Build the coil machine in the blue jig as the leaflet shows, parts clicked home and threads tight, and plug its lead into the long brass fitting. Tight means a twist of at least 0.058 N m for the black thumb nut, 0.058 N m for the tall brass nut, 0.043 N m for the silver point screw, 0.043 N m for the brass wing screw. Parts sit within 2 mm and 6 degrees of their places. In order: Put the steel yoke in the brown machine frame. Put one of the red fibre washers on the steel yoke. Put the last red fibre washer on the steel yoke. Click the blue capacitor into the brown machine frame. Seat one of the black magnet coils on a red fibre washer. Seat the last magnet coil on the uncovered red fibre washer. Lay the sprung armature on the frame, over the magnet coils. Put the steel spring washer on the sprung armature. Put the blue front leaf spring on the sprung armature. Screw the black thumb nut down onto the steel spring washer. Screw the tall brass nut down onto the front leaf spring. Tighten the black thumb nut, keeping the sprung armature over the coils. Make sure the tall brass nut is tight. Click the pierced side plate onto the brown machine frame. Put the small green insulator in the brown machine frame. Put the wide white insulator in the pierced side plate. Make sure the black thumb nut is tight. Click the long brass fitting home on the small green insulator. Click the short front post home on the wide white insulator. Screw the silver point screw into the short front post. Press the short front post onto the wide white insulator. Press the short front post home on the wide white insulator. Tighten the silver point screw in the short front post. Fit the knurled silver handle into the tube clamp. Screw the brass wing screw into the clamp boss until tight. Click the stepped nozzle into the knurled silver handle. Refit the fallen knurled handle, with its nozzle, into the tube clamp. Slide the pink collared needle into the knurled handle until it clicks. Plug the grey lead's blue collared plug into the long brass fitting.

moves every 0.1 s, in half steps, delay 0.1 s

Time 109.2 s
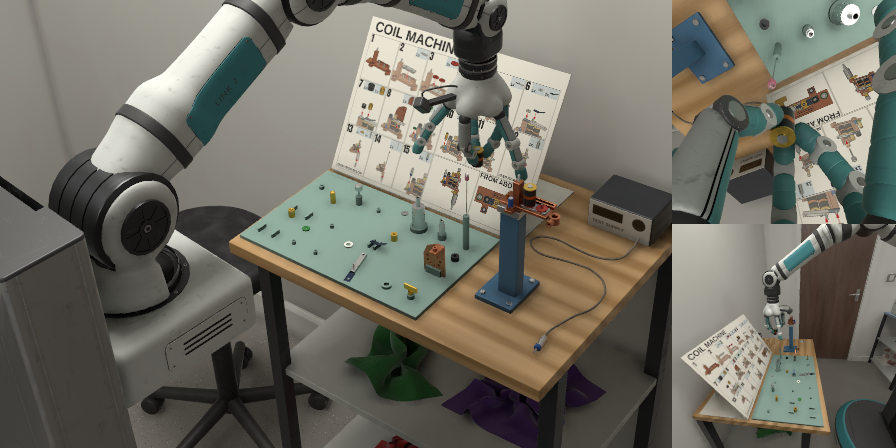C536 R546744626501600501554499584013t500485647i594470643m508511646r492512647l410471645e480637562

R541422417498526498500
R537418417500526500500t499520487i497501501m492485490r510484489
R535420414500524500500t499521486m491484489r511483488
R534426410498522500500t499522485r511482487
R534452408498522500500t499525483i498501501m489482487r513481485
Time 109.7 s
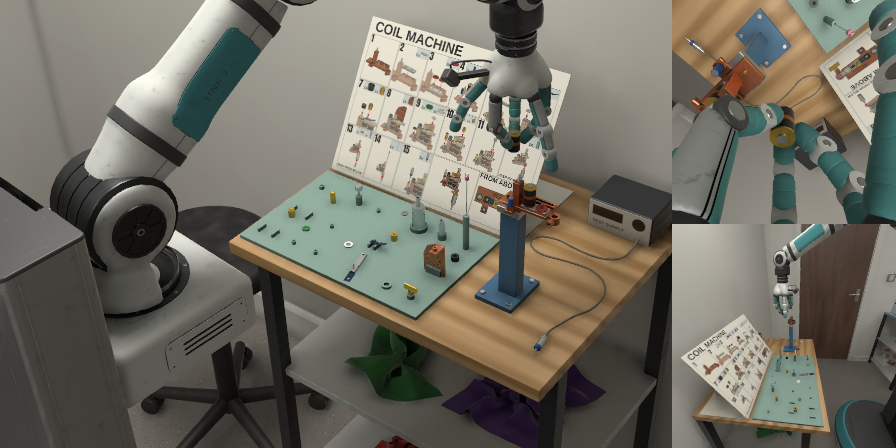C536 R557724603502600500572499569012t500485646i590471645m508511646r492512647l410471645e479623548

R536492407500520500500t499525482m489481486r513480484
R529536424500516500500
R517568453498514500500
R507574480498510500500
R502556494
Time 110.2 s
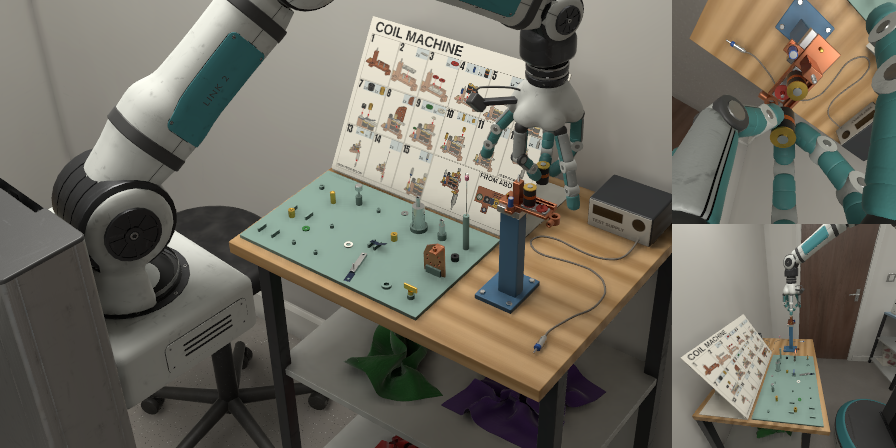C536 R564731585501600499583500556012t500486646i589471645m508511646r492512647l410471645e484623541

R498532496500502498500
hold
hold
hold
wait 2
R498498500
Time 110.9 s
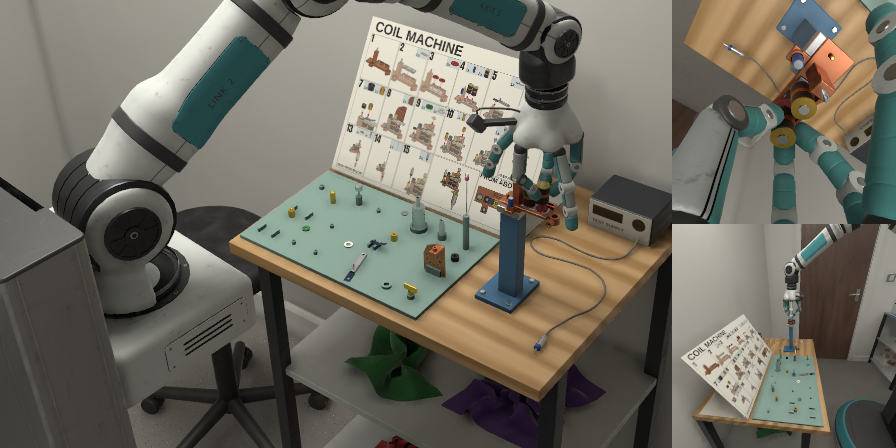C536 R564736585502600499583499555012t500486646i589471645m508511646r492512647l410471645e485624541

R498500500
R498500500
hold
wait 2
R498500498
R498504500498500498500
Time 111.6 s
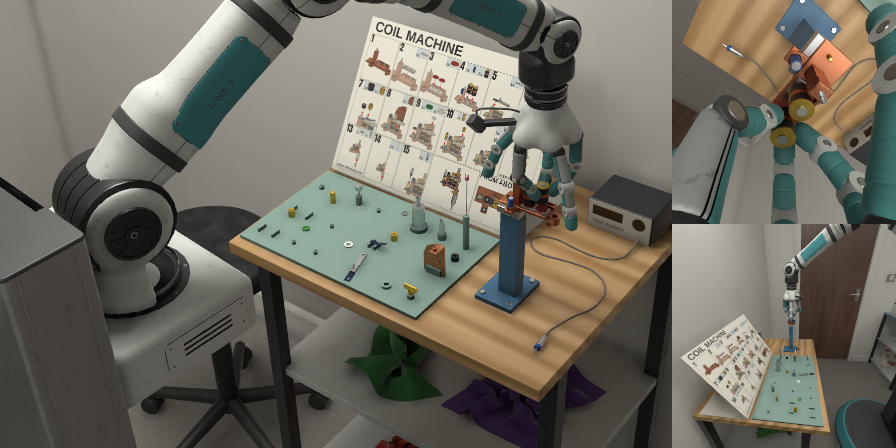C536 R564736585502600499583499555012t500486646i589471645m508511646r492512647l410471645e485624541

R498504500
R500502498
R500502496
R500502498
hold
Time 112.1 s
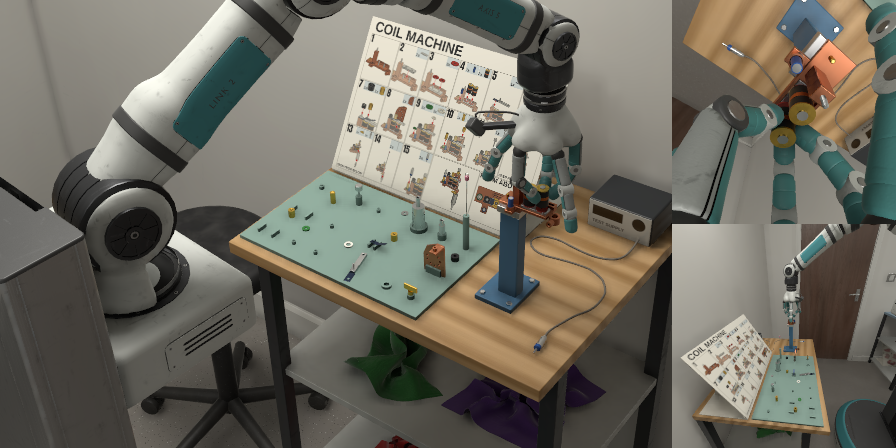C536 R564738585503600498583499555012t500486646i589471645m508511646r492512647l410471645e485625542

hold
R498498498
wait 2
R498500498
R498502498
R498504498
hold
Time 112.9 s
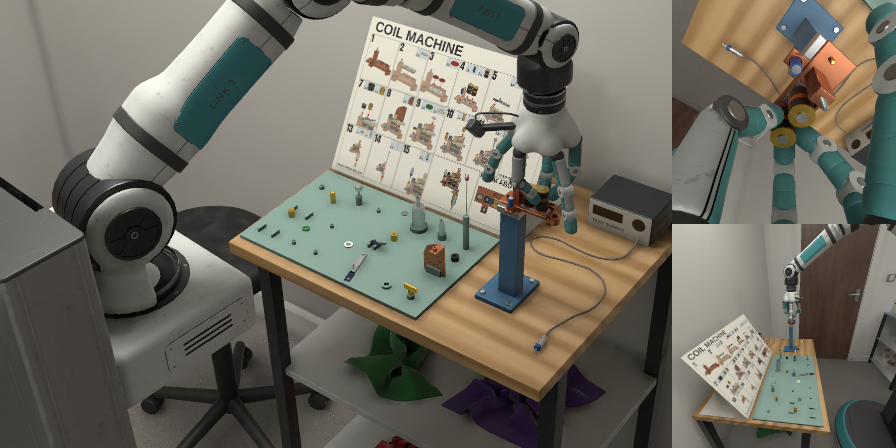C536 R564738585503600498583499555012t500486646i589471645m508511646r492512647l410471645e485625542

R498504498
R498504498
R498506498
R498508498m489480486r512479484
R498508498
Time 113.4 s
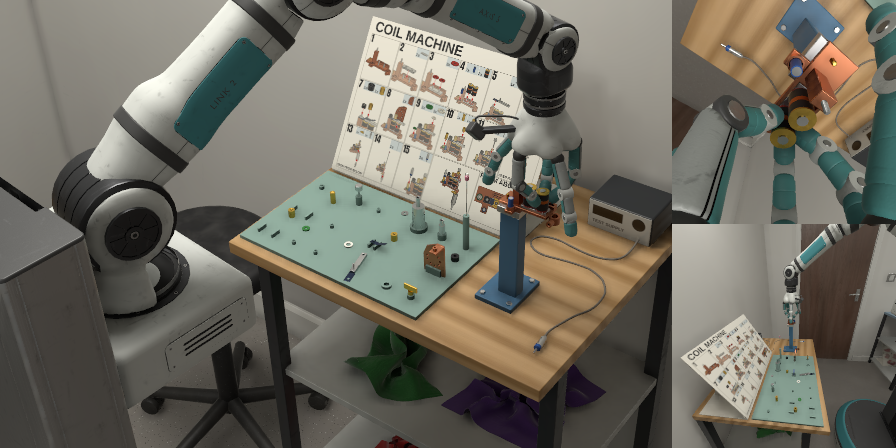C536 R564739585503600498583499555012t500486646i589471645m508511646r492512647l410471645e486625542

R498512498
R498514498
R498516498
hold
Rt500525483m487482485r514481484
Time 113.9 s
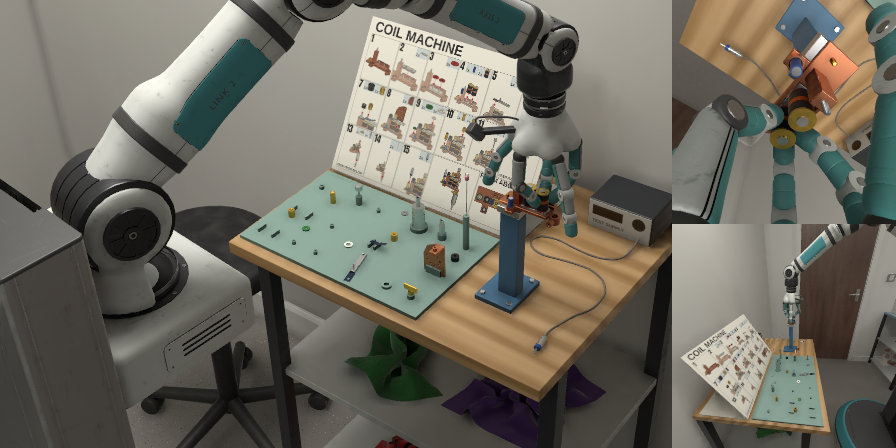C536 R564739585503600498583498555012t500486646i589471645m508511646r492511646l410471645e486626542

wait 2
R498512498
R498506498
R498502498
R498498498
R498494498
R498490498
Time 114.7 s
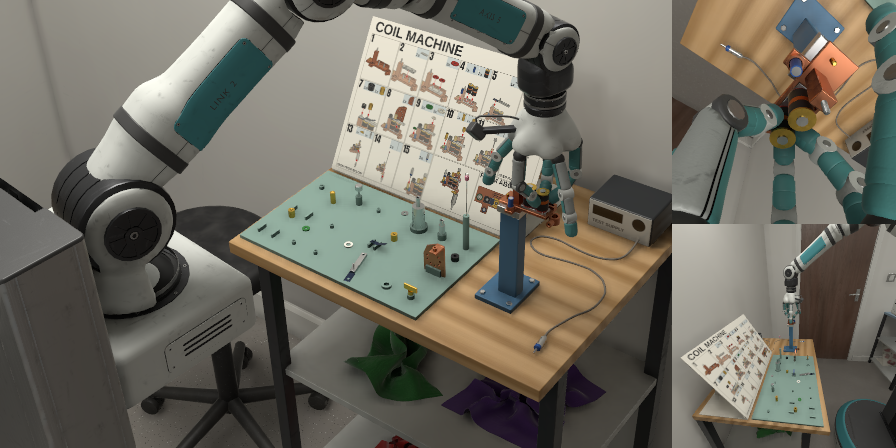C536 R564739585502600498583499556012t500486646i589471645m507511646r492511646l410471645e486626542

R498488498
hold
R498490498
hold
Rt500519488m490485490r511484489
Rt500507497m497495497r504494497
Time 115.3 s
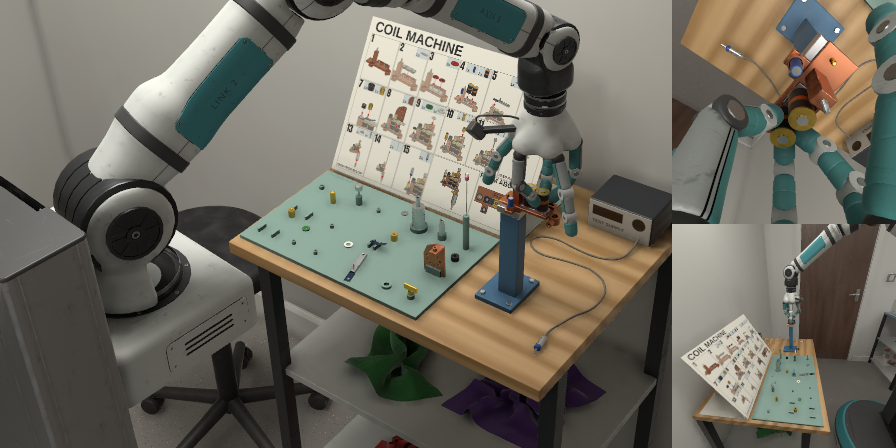C536 R564739585502600498583499555012t500486646i589471645m508511646r492512646l410471645e485625542

Rt500499500m500500499r500500499
Rm500500499r500500499
Rt500500499m500500499r500500499
Rt500500499m500500499r500500499
R498500498t500498499m501502499r498502499
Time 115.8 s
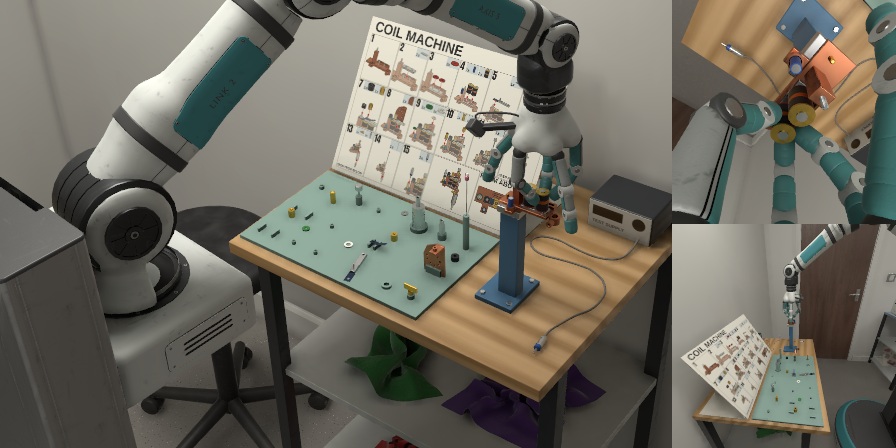C536 R564738585503600498583499555017t500483646i589471645m509513646r491514647l410471645e485625542

Rt500495500i508497496m503504500r497504500l492497496
Rt500495500i515495492m504504501r497504500l487496492
Rt500497501i515495491m503503501l487496492
Ri512496492r499501500l489496492
Rl489496491
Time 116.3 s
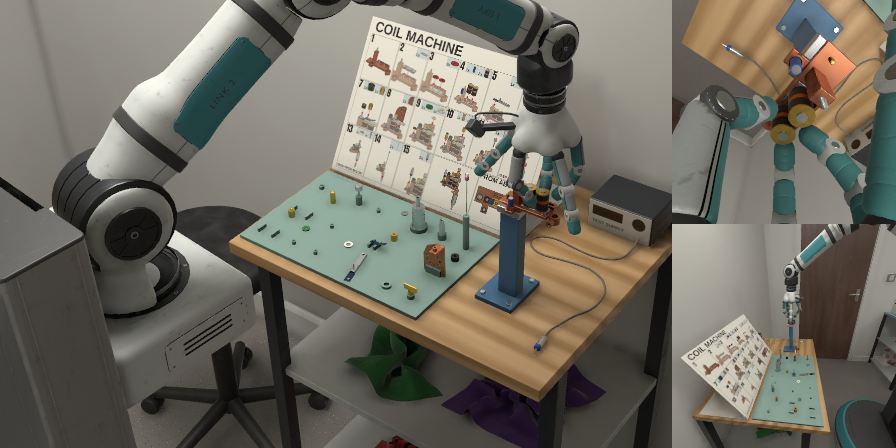C536 R564738585503600498583499555027t500478647i603466637m512517646r488518646l397467637e485625542

Ri506498495l491497492
Ri504499497
Ri504499497l496499497
R498496498i504499496
R498478498i504499496
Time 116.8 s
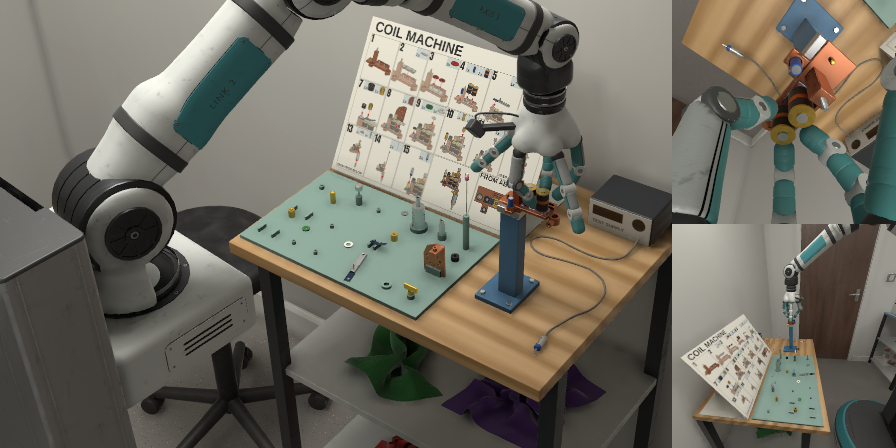C536 R564738585503600498583499555027t500478647i609465633m513517646r488518646l387463629e485625542

R498464498
R500470498i502499498
hold
hold
hold
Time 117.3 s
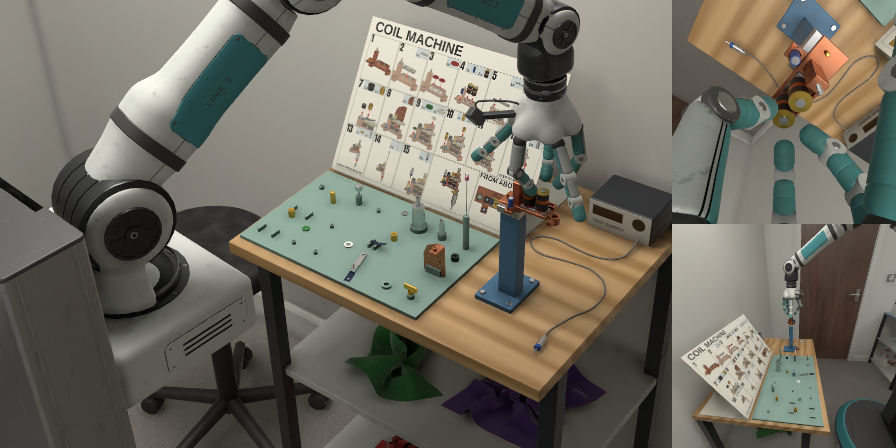C536 R564733585503600498583499555027t500478647i608465634m513517646r487518646l387463629e484623541

R498498498i504499496
Rt500490503m506508503r494508503
Rt500468507m519526507r481526507
Rt500446503i502499498m531542504r471539504
Rt500446497i505498495m532544498r468544498
Rt500463494m524534494r475534494
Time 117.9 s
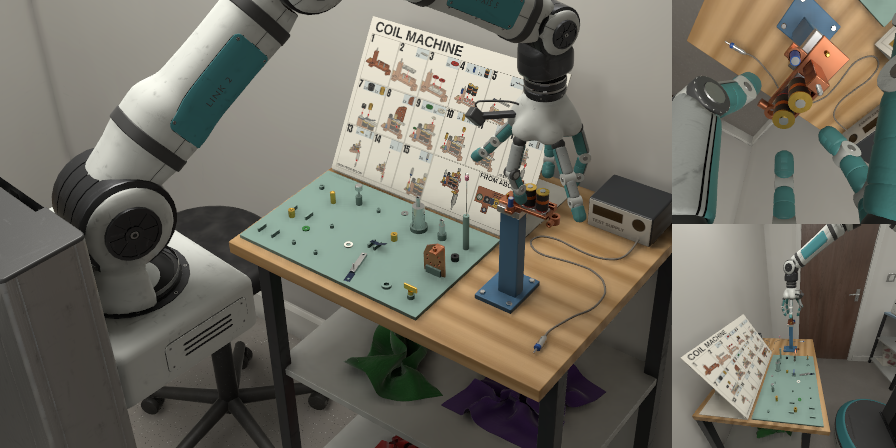C536 R564733585503600498583499555103t500437653i608465634m534547653r467546653l387463629e484623541

Rt500480494m513519494
Rt500492497i502499498
Ri502499498
Rm501501499
R498496498t500507500i504499496m500499499r501499499
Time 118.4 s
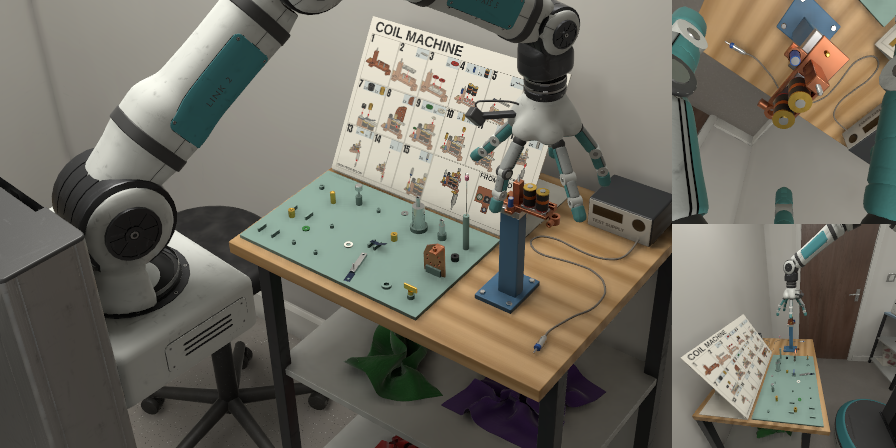C536 R564733585503600498583499555158t500409646i609464633m552573647r447572647l387463629e484623541

R498480498t500512501m497496500r503496500
R494466500500498500500t500513500m495493500r505493499
R469476510500490500500t500510500m494492500r506492500
R439500522500478500500t500507500m494492500r506492500
R424514529500468500500t500505500m494492500r506492500
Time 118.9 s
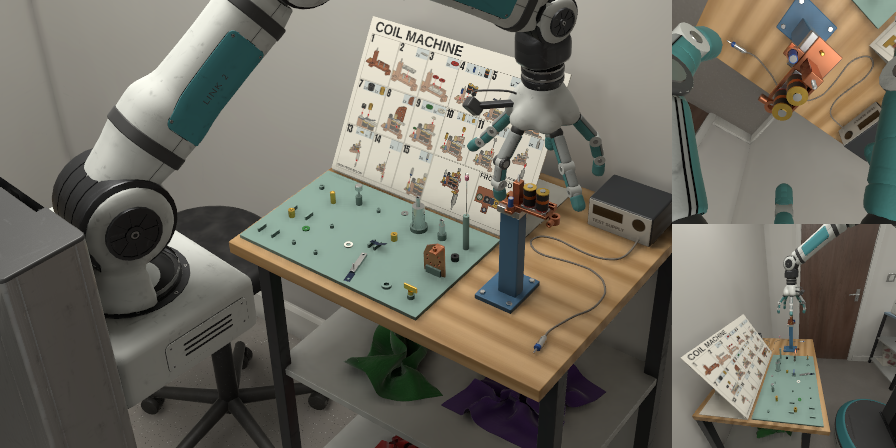C536 R559729587503600498580499560140t500424647i609465633m547564647r453564647l387464629e479619541

R418520531500462500500t500504500m494491500r506491500
R416522533500456502500t500504500m494491500r506491500
R416522533500452502500t500505500m494491500r506491500
R416524531500448502500t500507500m493491500r507491500
R416524529500446502500t500507500m493491500r507491500
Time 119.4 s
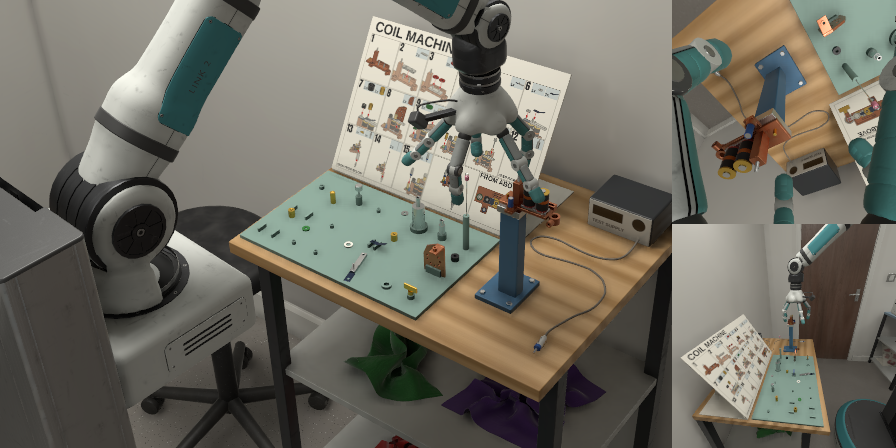C536 R538735596503600499551499586115t500432647i609465633m538552647r462551647l387464629e470613545

R418524529500444502500t500508500m493491500r507491500
R420526531502442502500t500508500m493491500r507491500
R422532531502442502500t500508499m493490499r507490499
R424536529500440502500t500508500m493490495r507490495
R428544527500440502500t500508500m493490491r507490491
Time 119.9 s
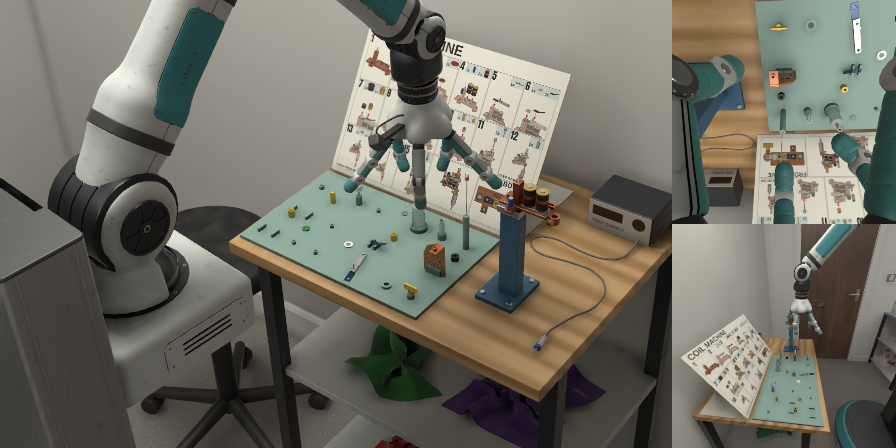C536 R518742604502600501506499600087t500443647i609465633m528540647r472539647l387464629e464612548

R431550524500442502500t500510500m494491489r506491489
R437558522500444502500t500511497m494492490r506492490
R441566520500444500500t500511493m494492494r506492494
R451574517500448500500t500511489m494492497r506492497
R459578515500452502500t500510489m497495499r504495499
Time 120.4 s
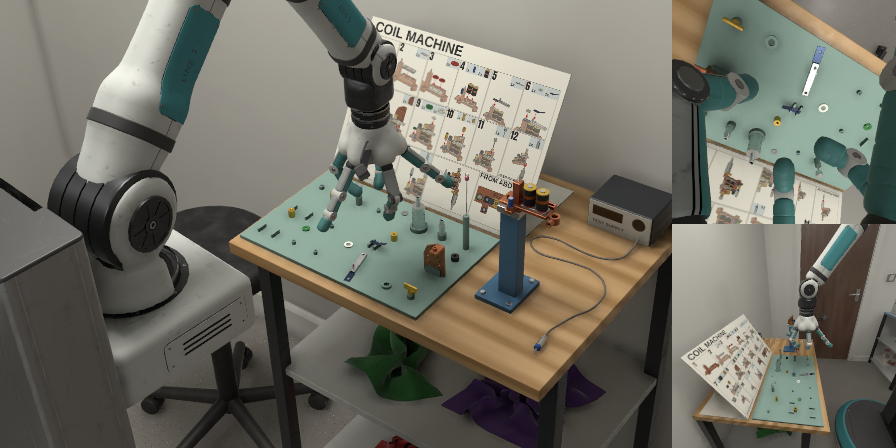C536 R499759612501600500449500586050t500460642i609465633m517524633r483524633l387464629e461619560

R471580510500456502500t500510493m497496500r503496500
R478580505502462500500t500509497m497496500r503496500
R486572501502470500500t500508499
R492558501500478500500t500506499
R498542498500486500500t500505500
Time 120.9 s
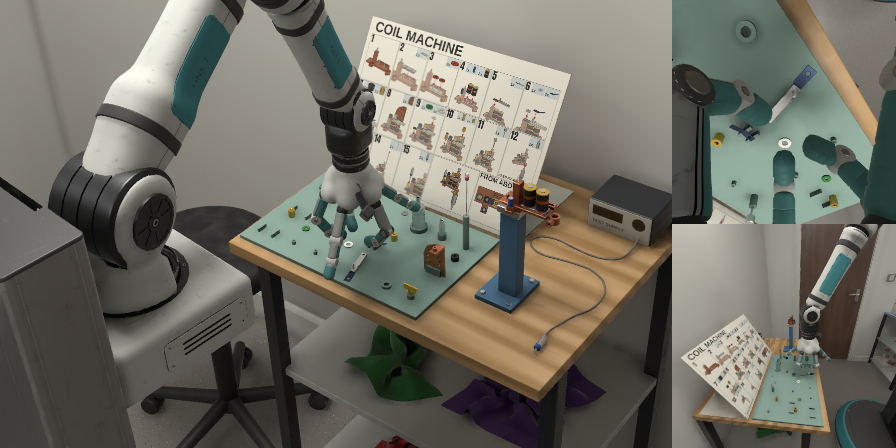C536 R493780615500600500422500563030t500475633i609465633m513518633r487517633l387464629e464631570

R500528498t500503499i503499497m499499499r501499499
R500512498502498500500t500505497i501500499m497496497r503496497l503501502
Rt500500499i504499497m500499500r500499500l501500500
Rt500500501m501501501r499501501l499500499
R500498498l498499498
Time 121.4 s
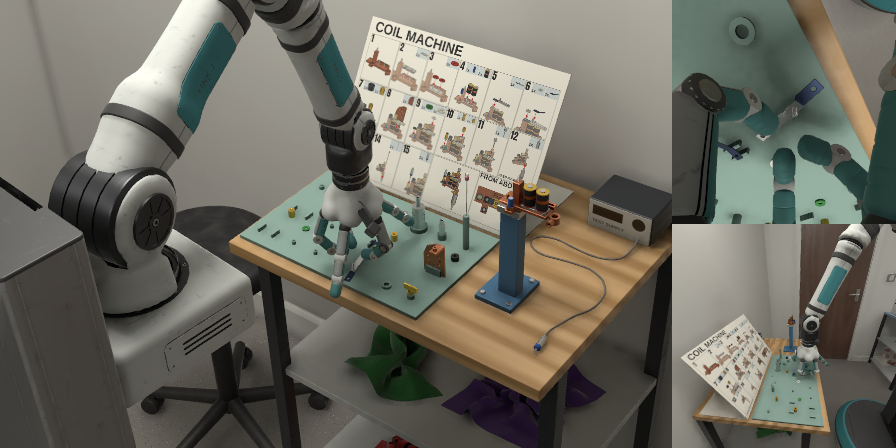C536 R492785615500600500419500559022t500480631i610465632m511515631r489515631l389464631e465634572

R500502498i502499498
R500520500
R500536500
R500536498
R500522498
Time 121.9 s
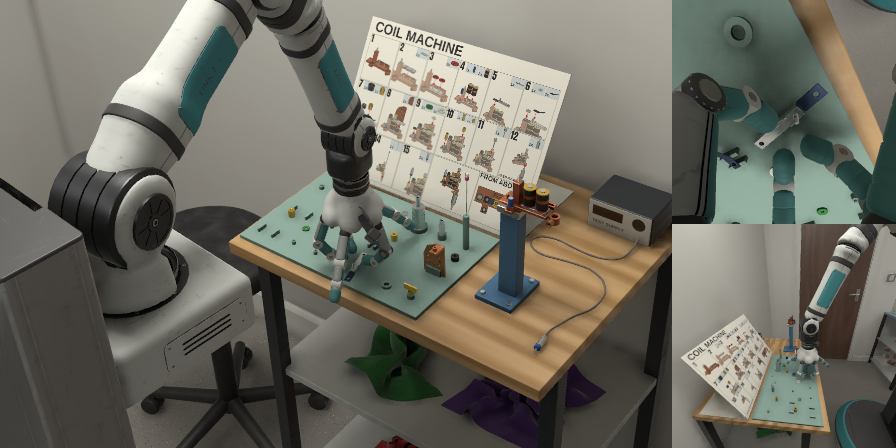C536 R492790615500600500419500559026t500479633i613463629m512517632r488517632l388463629e466637573

R500508498
hold
hold
Rt500503500m498498500r502498500
Rt500505500m497496500r503496500
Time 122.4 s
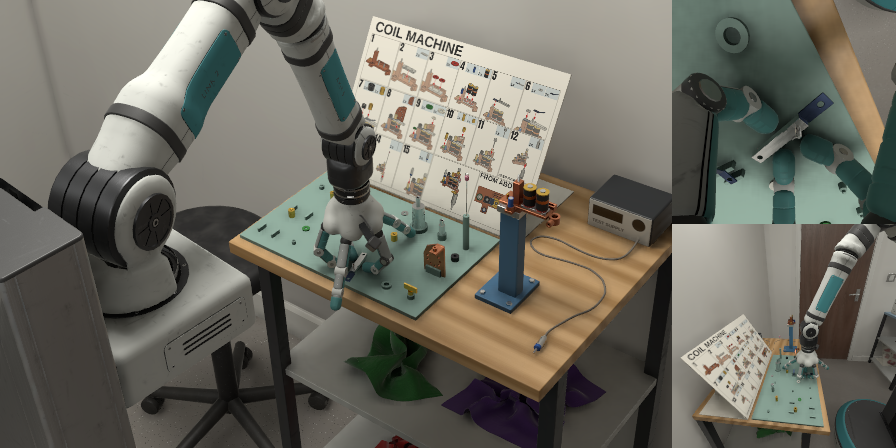C536 R492792615500600500419500559025t500480632i613463629m512516632r488516632l388463629e467640574

hold
Rt500504500m497496500r503496500
R500500496t500504500m497496500r503496500
Rt500504501
Rt500504501m497497501
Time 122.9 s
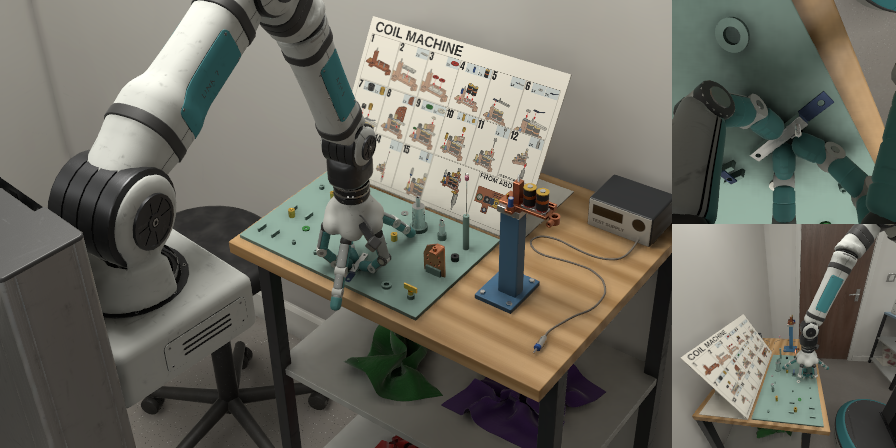C536 R492792616500600500419500559011t500486632i613463629m508511632r492511632l388463629e467640574

Rt500499500m497496500r499501500
Rm497496500
Rt500505497i499500501m498497497r502496497l501500502
Rt500511493i496501503m497495494r505493494l504501504
Rt500514490i494502506m495493492r507490492l506502505
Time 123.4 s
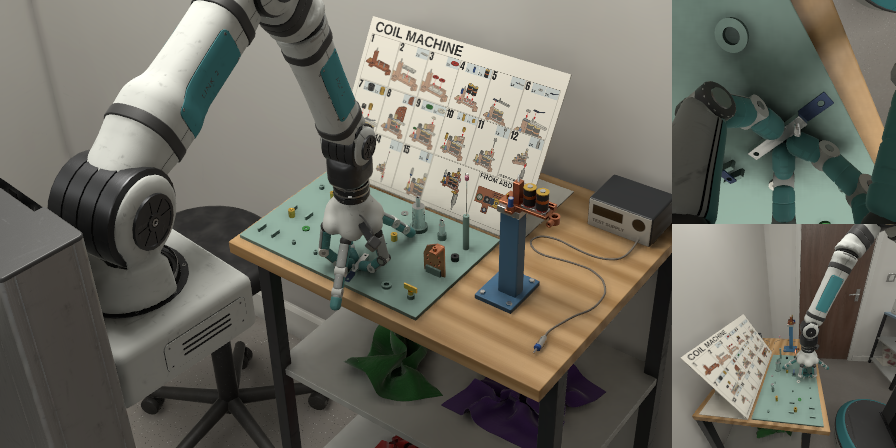C536 R492792615500600500419500559009t500487632i613463629m506509633r492511632l387463629e467640574

Rt500512491i494502505m495491492l508503507
Ri494502505m496490492l507502506
Ri494502505l506502505
Ri494502505l506502505
Ri494502504
